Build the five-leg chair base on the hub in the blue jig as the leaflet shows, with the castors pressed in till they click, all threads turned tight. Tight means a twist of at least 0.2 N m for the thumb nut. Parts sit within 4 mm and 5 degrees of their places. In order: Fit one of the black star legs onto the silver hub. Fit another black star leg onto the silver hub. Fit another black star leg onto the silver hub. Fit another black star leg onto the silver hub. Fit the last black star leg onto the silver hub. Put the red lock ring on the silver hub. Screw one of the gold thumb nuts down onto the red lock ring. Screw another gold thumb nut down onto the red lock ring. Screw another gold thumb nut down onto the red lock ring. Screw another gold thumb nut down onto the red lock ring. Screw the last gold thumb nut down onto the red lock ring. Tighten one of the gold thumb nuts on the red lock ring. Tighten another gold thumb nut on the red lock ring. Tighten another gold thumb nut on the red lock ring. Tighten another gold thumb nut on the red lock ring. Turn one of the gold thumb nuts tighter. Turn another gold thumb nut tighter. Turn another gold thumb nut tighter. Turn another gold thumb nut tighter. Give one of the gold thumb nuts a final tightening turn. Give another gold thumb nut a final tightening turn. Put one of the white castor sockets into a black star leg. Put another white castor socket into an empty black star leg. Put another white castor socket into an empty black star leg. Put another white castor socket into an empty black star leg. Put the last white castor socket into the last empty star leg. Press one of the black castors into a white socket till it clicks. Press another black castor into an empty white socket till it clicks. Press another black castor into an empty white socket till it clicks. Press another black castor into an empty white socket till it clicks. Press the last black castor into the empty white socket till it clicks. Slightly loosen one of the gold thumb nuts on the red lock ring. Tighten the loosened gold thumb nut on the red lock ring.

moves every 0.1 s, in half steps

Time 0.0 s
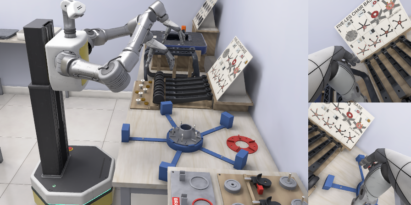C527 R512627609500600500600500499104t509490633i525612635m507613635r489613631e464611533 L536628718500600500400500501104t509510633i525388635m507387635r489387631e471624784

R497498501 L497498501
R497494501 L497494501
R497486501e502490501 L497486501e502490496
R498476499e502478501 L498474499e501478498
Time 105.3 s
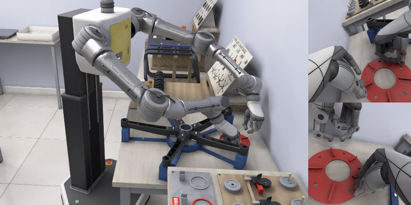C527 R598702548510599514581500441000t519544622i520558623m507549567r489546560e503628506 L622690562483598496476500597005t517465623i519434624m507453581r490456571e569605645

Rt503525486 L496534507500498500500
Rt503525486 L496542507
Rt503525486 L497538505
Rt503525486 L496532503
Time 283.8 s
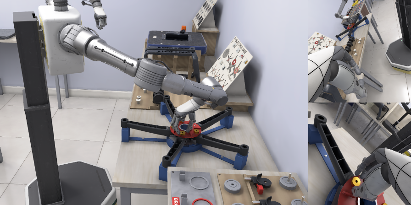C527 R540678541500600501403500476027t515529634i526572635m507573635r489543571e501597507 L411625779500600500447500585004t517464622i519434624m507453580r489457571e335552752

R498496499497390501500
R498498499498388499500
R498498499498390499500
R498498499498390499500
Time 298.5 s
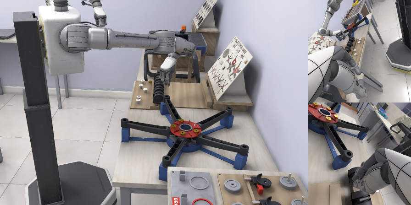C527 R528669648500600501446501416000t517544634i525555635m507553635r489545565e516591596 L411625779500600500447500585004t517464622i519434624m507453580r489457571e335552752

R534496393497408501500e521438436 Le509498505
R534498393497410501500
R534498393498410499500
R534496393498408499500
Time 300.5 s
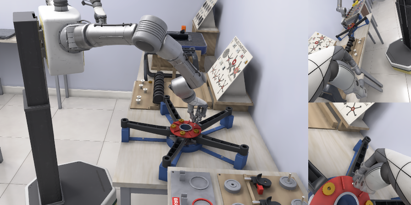C527 R556676562500600500588500548000t517544634i525555635m507553635r489545565e498560506 L411625779500600500447500585004t517464622i519434624m507453580r489457571e335552752

hold
hold
hold
R500502500
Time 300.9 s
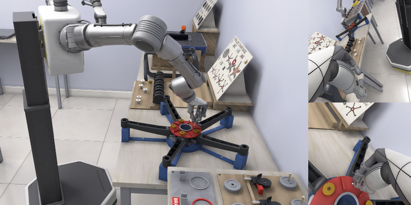C527 R557676562500600500588500547000t517544634i525555635m507553635r489545565e498561506 L411625779500600500447500585004t517464622i519434624m507453580r489457571e335552752

R500502500
hold
hold
R495478504500504500500t500503499m500500499
R492460514500512500500t499498499i501503500m500505500r500500502
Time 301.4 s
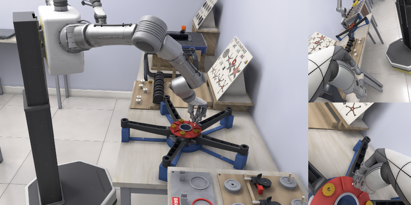C527 R557675563500600500589500546000t517544634i525555635m507553635r489545565e498560506 L411625779500600500447500585004t517464622i519434624m507453580r489457571e335552752

R482456540497536501500t498489500i501513501m500515501r500499504
R474464568496562500500t497482500i501519500m500520501r500499506
R472476588495578497500i500516500m500517500
R470490600495586497500i499510500
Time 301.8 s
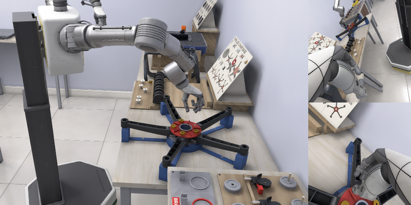C527 R552668575500600499600500508027t515529634i526571635m507572635r489544571e502563510 L411625779500600500447500585004t517464622i519434624m507453580r489457571e335552752

R466498603494588499500e588528647
R465500602493590501500
R465498602492590502500i500501500
R462500598494588503500
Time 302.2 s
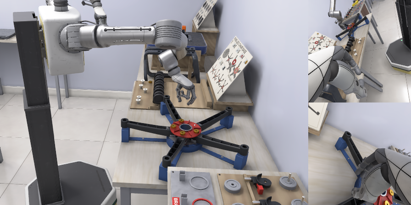C527 R545667597497600496583500445034t515526634i525575636m507576635r489544571e518569541 L411625779500600500447500585004t517464622i519434624m507453580r489457571e335552752

R462500598495588504500
R464502599497588505500
R464502599496588507500e505548633
R465502597499588506500e497530626
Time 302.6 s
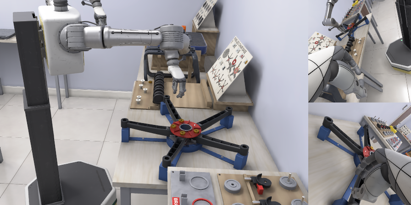C527 R538667618492600497532500405034t514526634i525576636m507576635r489544571e522580569 L411625779500600500447500585004t517464622i519434624m507453580r489457571e335552752

R465500597500588504500e487516619
R466498595502590505500e484528603
R466498595503590504500
R466500595504588505500
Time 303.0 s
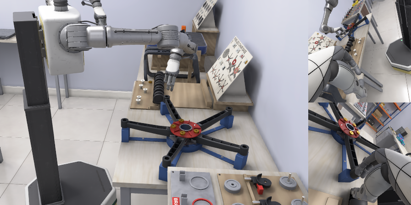C527 R530667640489599503466499406034t514526634i525576636m507576635r489544571e518586590 L411625779500600500447500585004t517464622i519434624m507453580r489457571e335552752

R465500593504588505500
R464500594505590503500
R464500594508590502500
R461500595508590502500
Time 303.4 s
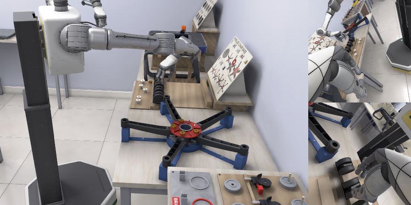C527 R523667661492599512416499446034t514526634i525576636m507576635r489544571e515596597 L411625779500600500447500585004t517464622i519434624m507453580r489457571e335552752

R462500593508588502500
R461500595509590500500
R463498596509590500500
R463498596509590500500
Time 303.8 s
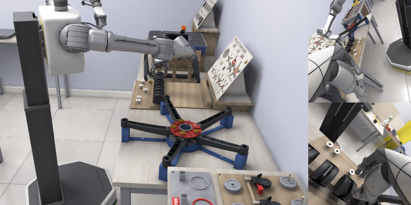C527 R515668682502598517400500509034t514526634i525576636m507576635r489544571e515601596 L411625779500600500447500585004t517464622i519434624m507453580r489457571e335552752

R463498596508590498500
R460498597509590496500
R459496599509590496500
R461498600509588496500
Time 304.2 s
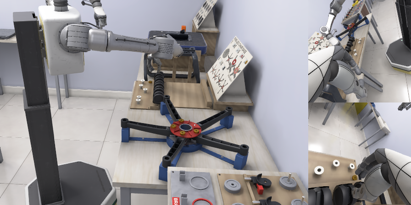C527 R508668703515598514428501569034t514526634i525576636m507576635r489544571e514599598 L411625779500600500447500585004t517464622i519434624m507453580r489457571e335552752

R461504595507584495500
R462512589506578494500e444378627
R471530569506562494500e426398626
R484548546506542494500e425452603
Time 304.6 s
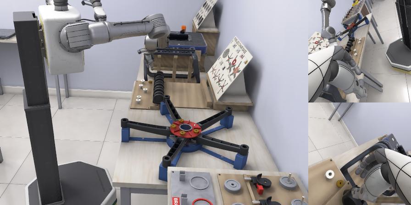C527 R501672721524597505475501597034t514526634i525576636m507576635r489544571e504578621 L411625779500600500447500585004t517464622i519434624m507453580r489457571e335552752

R493558521504522497500
R499554506504508497500
R499550497
R499538497
